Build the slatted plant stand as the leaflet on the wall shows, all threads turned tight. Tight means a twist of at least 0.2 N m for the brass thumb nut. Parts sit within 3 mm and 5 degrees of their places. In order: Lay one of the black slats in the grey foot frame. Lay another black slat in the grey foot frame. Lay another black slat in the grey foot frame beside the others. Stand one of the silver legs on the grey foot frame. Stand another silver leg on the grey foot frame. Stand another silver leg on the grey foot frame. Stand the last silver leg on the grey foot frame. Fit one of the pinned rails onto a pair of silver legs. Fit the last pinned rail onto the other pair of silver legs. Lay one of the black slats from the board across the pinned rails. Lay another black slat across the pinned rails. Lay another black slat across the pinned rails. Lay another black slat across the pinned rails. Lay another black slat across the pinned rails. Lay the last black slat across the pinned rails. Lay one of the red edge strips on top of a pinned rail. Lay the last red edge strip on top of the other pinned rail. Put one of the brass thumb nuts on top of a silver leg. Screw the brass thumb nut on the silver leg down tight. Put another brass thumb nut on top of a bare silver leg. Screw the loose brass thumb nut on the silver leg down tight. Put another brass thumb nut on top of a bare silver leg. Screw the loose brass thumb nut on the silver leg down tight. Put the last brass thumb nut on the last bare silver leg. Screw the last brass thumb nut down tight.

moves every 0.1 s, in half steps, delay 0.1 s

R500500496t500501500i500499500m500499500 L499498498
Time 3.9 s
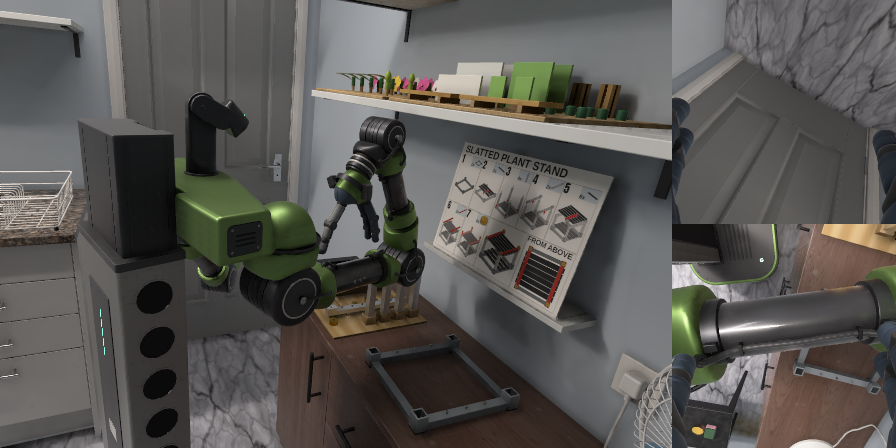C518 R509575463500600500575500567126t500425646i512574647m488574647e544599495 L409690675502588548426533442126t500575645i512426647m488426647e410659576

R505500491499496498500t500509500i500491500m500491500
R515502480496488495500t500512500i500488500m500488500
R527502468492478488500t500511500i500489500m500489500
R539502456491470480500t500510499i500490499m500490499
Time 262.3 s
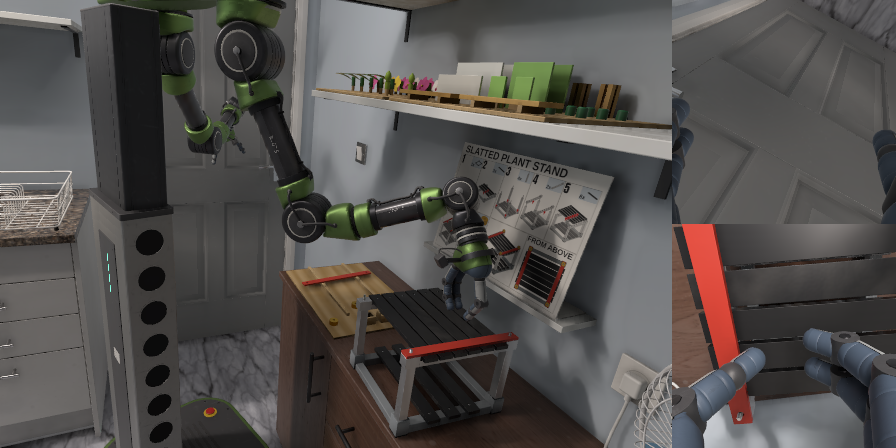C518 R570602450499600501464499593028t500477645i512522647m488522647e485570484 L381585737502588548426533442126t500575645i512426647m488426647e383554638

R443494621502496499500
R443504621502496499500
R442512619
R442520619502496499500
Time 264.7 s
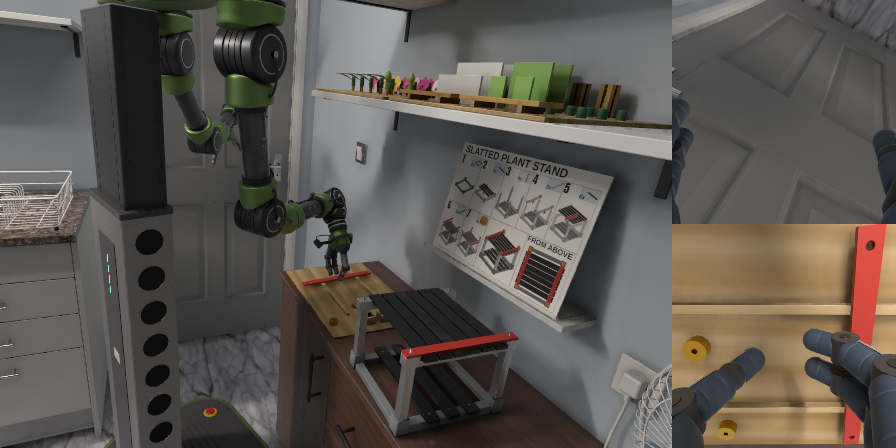C518 R508643565502600502452500588028t500477645i512522647m488522647e455578503 L381585737502588548426533442126t500575645i512426647m488426647e383554638

R436528577
R454522554499498503500
R475518527
R491512509
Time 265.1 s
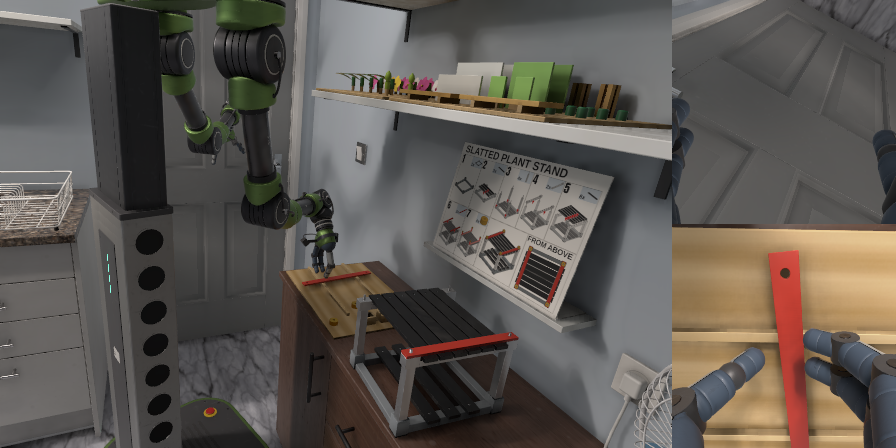C518 R498648578501600500451500587028t500477645i512522647m488522647e457576513 L381585737502588548426533442126t500575645i512426647m488426647e383554638

R497506499501500502500
hold
hold
hold
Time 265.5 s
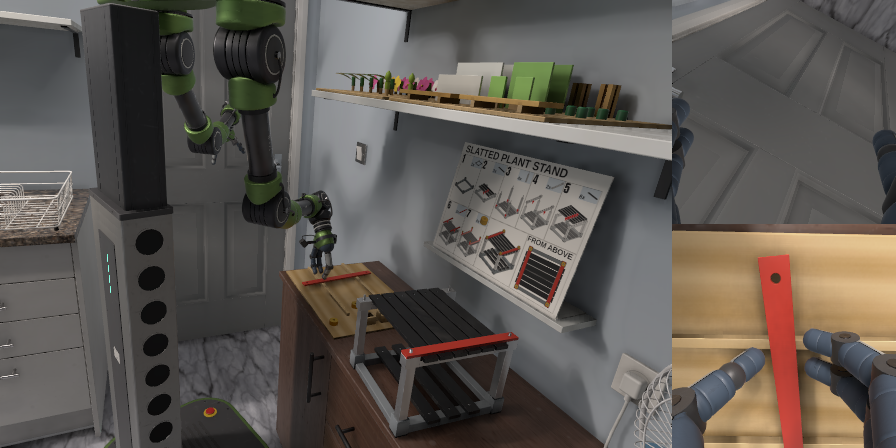C518 R497649578500600500451500587028t500477645i512522647m488522647e457575515 L381585737502588548426533442126t500575645i512426647m488426647e383554638

hold
hold
R501498497
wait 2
R521500508
R542500520
R562502531
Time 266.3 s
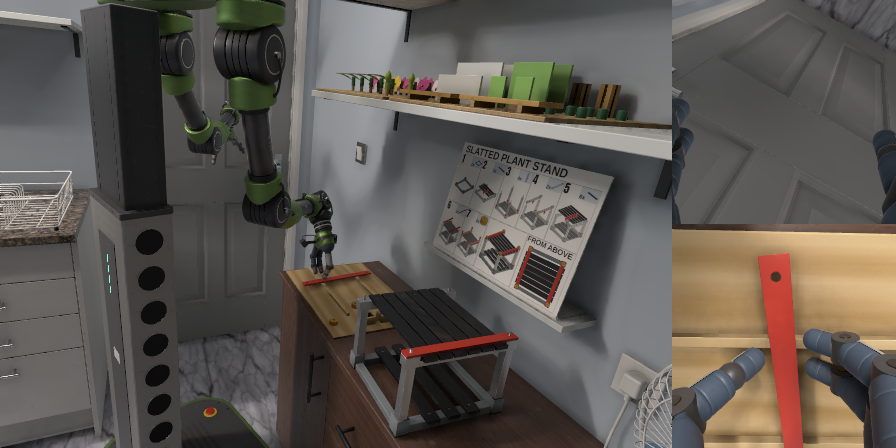C518 R499649579500600500451500587028t500477645i512522647m488522647e459575517 L381585737502588548426533442126t500575645i512426647m488426647e383554638

R569504535
R562508529
R546514523
R525524511
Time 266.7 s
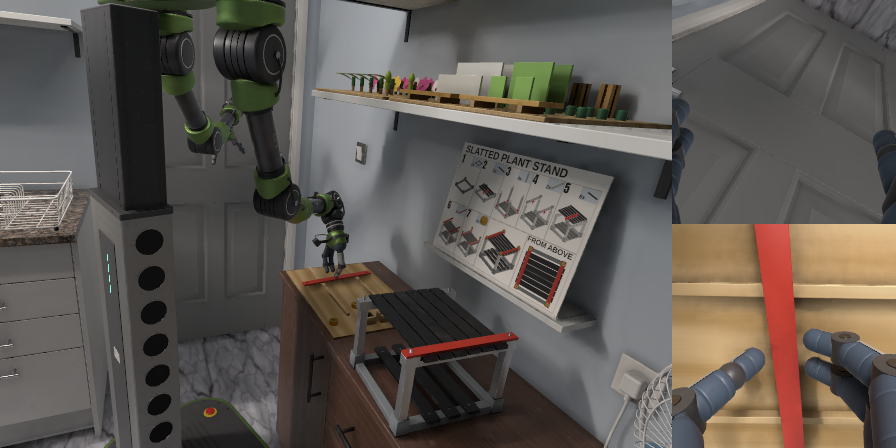C518 R509650584499600500451500587028t500477645i512522647m488522647e464572524 L381585737502588548426533442126t500575645i512426647m488426647e383554638

R511528504
R502522499
R501510497
hold
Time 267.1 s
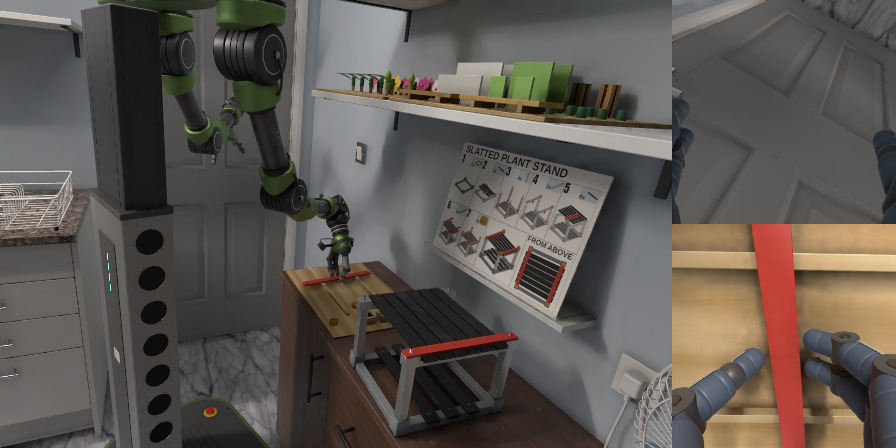C518 R512655586500600500451500587028t500477645i512522647m488522647e467570529 L381585737502588548426533442126t500575645i512426647m488426647e383554638

hold
Rt500505500i500495500m500494500
hold
Rt500505500i500495500m500494500
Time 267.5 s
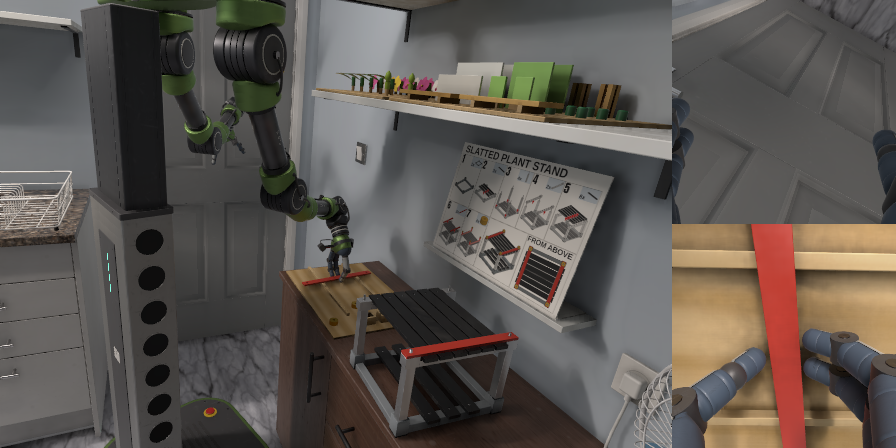C518 R512655586500600500451500587021t500480646i512519647m488519647e467570528 L381585737502588548426533442126t500575645i512426647m488426647e383554638

Rt500505500i500495500m500494500
Rt500501500i500499500m500498500
Rt500505498i500496499m500495498
Rt500510495i500493497m500492496
Rt500513495i500491497m500490496
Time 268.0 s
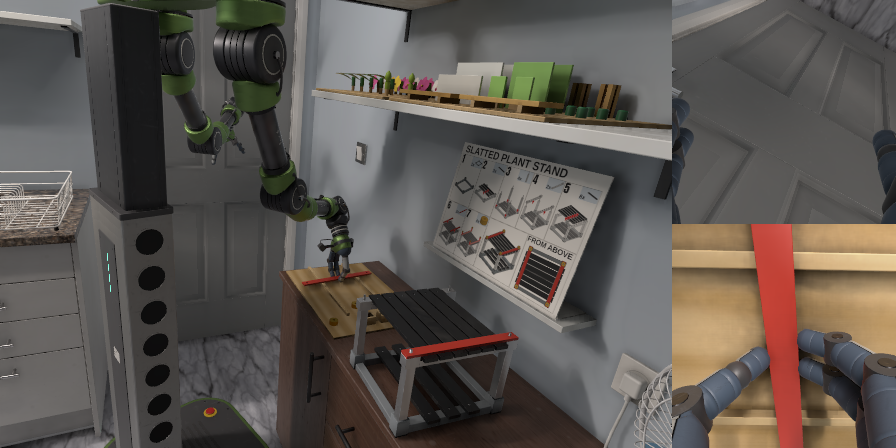C518 R512655586500600500451500587019t500482646i512518647m488517647e466570528 L381585737502588548426533442126t500575645i512426647m488426647e383554638

hold
Ri500491497
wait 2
R499484498
R500470496
R505460478
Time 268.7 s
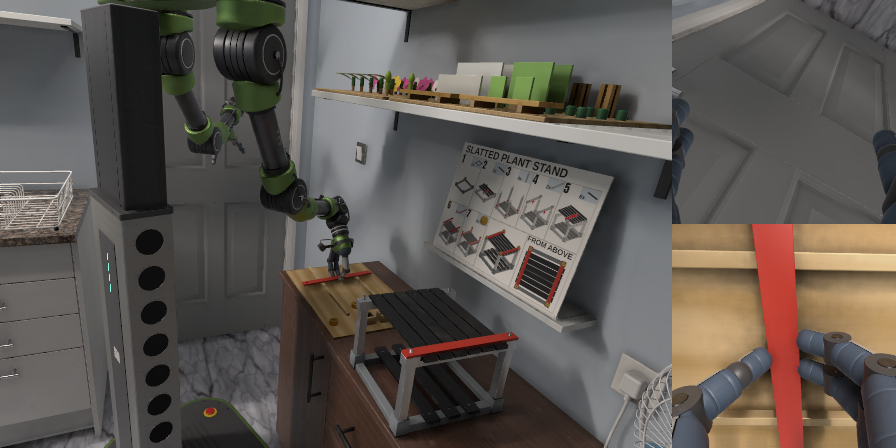C518 R512654586500600500451500587017t500483645i512517647m488517647e466570528 L381585737502588548426533442126t500575645i512426647m488426647e383554638

R513460457500502500500
R523458426
R530452403500504500500
R534446388500504500500
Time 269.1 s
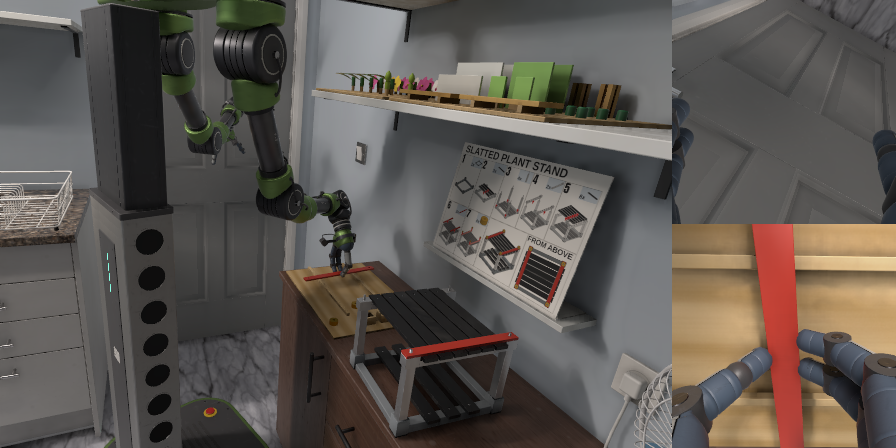C518 R514648580500600500452500588017t500483645i512517647m488517647e464573522 L381585737502588548426533442126t500575645i512426647m488426647e383554638

R534444381500504500500
R534444381500504500500
R531444380500506500500
R529444381499508498500
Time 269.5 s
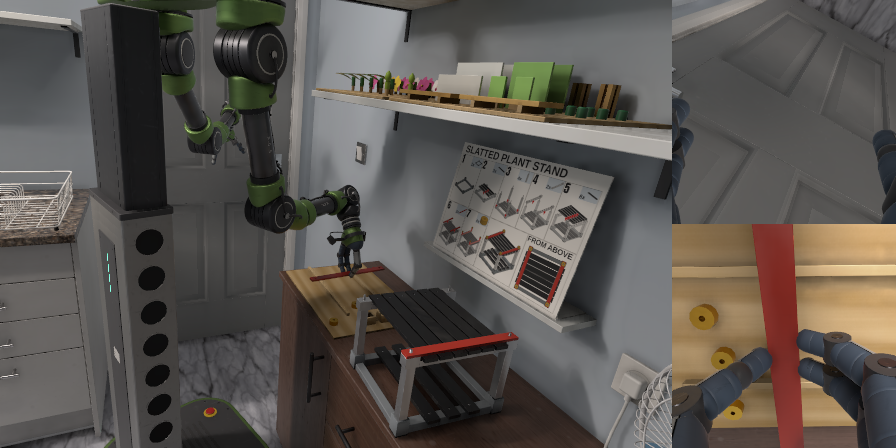C518 R520637559499600501454499589017t500483645i512517647m488517647e458577505 L381585737502588548426533442126t500575645i512426647m488426647e383554638

R525442381497508499500
R522440380497508499500
R520438381498508501500
R517438382500506500500
